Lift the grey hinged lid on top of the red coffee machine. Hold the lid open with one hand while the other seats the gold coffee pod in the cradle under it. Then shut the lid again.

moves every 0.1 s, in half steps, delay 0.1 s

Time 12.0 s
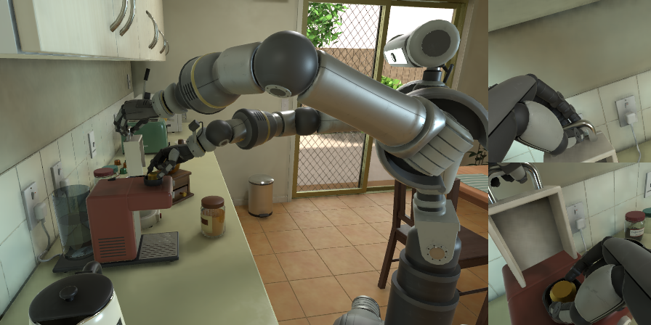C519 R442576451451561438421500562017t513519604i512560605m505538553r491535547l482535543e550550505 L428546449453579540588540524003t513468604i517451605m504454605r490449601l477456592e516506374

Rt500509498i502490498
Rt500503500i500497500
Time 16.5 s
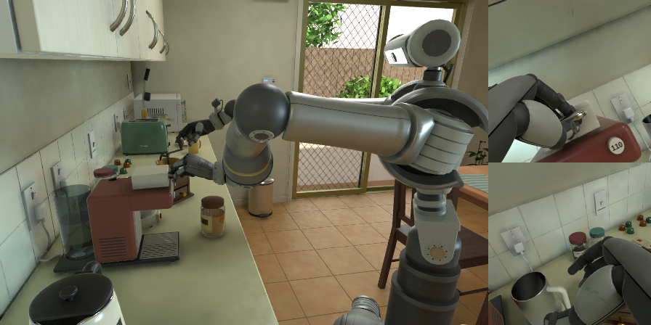C519 R451569509450561439422500563035t513507605i512572605m505537562r492534555l482533549e568545540 L455579454421556527560579513000t513458601i518452606m503461603r491450601l477459591e508525383

hold
hold
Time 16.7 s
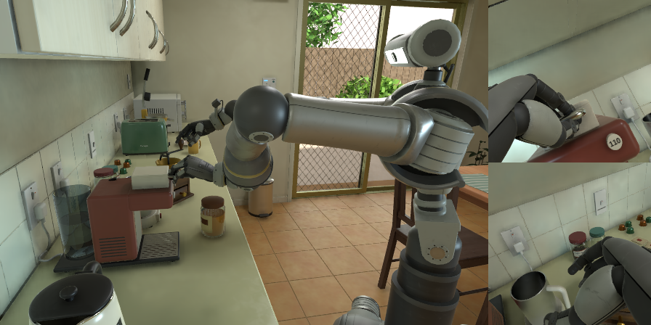C519 R451569509450561439422500563035t513507605i512572605m505537562r492534555l482533549e568545540 L455580454421555526560579513000t513457601i518451606m503461603r491449601l477459591e508526384

Li498527487r499503499
hold
R498496501
L505524497
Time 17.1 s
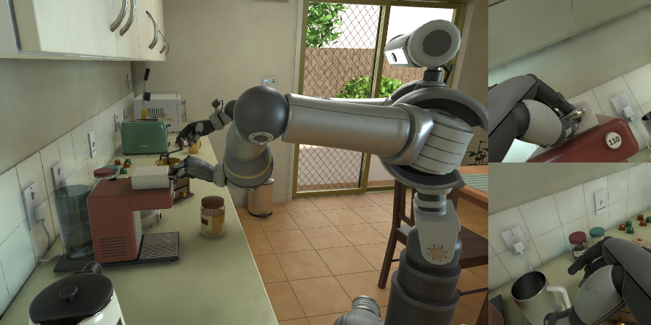C519 R451569509450561439422500563035t513507605i512572605m505537562r492534555l482533549e568545540 L455580454421556526560579513000t513455601i518449607m503460603r491447601l477459591e508526384

hold
R498498501
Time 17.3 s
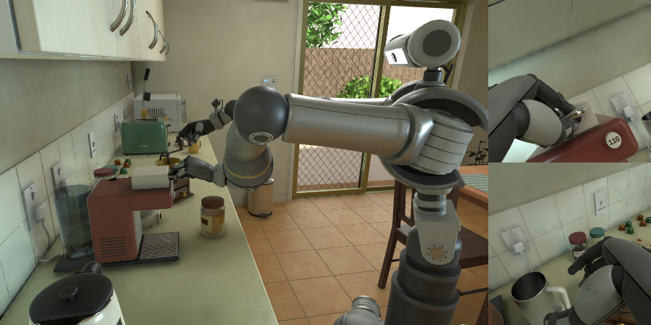C519 R451569509450561439422500563035t513507605i512572605m505537562r492534555l482533549e568545540 L455580454421556526560579513000t513455601i518449607m503460603r491447601l477459591e508526384

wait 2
L505512497t503486492i499515495m501504498r499501500
L505500497t500499500i500501500m500501500r500500501
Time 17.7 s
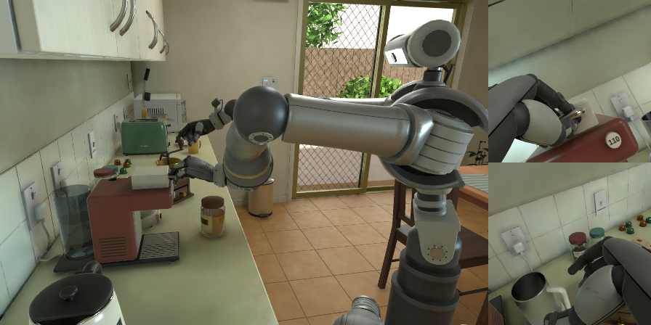C519 R451569509450561439422500563035t513507605i512572605m505537562r492534555l482533549e568545540 L456580454421556526560579512000t513455601i518449607m503460603r491447601l477459591e508526384

L505494497t500500499i500499500m500499500r500499500l500499500
L505490497t500500499
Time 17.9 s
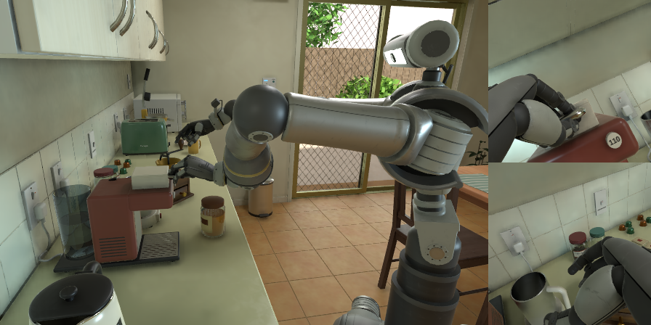C519 R451569509450561439422500563035t513507605i512572605m505537562r492534555l482533549e567545540 L456580454422557526561578512000t513458602i518448607m503460604r491447602l477459591e508526383

L505486497m500498500r500498500l500498500
L507484496t500499499i500499500l500498500
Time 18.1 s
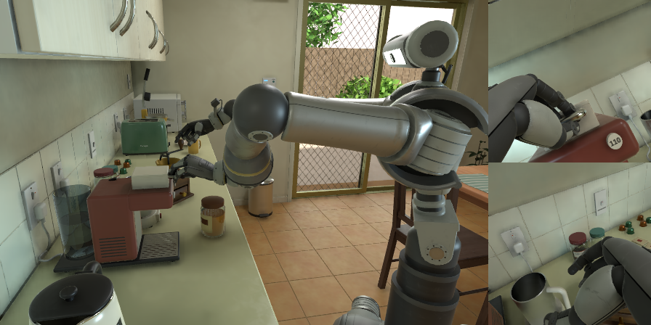C519 R450569509450561439423500563035t513507605i512572605m505537562r492534555l482533549e568545540 L456579454423558526562578512000t513460602i518448607m503460603r491447601l477458591e508525383

L511480495t500502499i500495499m499493500r500493500l499495500
L519478493t500508500i500494499m499489500r499492500l499489501
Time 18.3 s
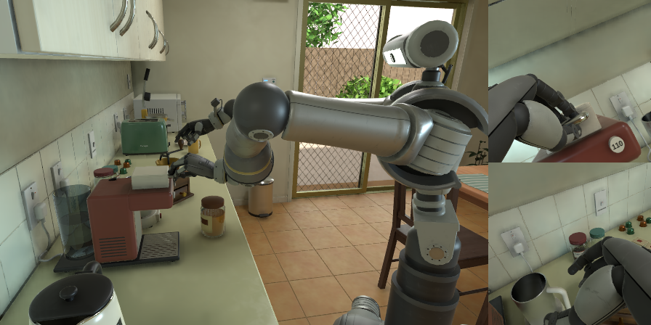C519 R451568509450561439422500563035t513507605i512572605m505537562r492534555l482533549e568545540 L456578454423558526562578512000t512465603i518447607m503457604r491445602l477457591e508524382

L529472490t501512500i500493499m500487500r499490500l500486501
L536472488t501516499i500493499m500484499r499492500l500486501
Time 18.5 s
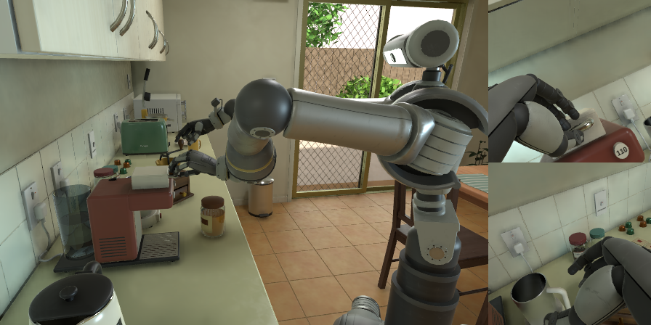C519 R451568509450561439422500563035t513507605i512572605m505537562r492534555l482533549e568544540 L458575454422557527561578512011t512470603i518443606m502450604r490438602l476450591e509523381

L546476488499498496500t501515501i500492500m500487501r500491501l499487500
L563478488500498492500t500510501i500494500m501492501r500491500l500490500
